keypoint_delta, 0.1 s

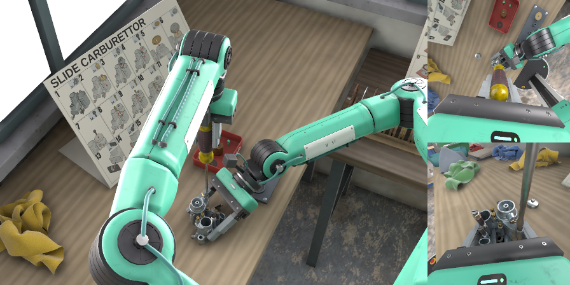R -33 1033 648, -73 47 -50, -56 0 83, 75. L -22 799 693, -2 100 -6, 97 0 -24, 31. Base. Camera 1053, -1 76 65, 100 1 0

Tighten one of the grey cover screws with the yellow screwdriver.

R500501499494501510505499494 L502500499462500502530500504 B500500500
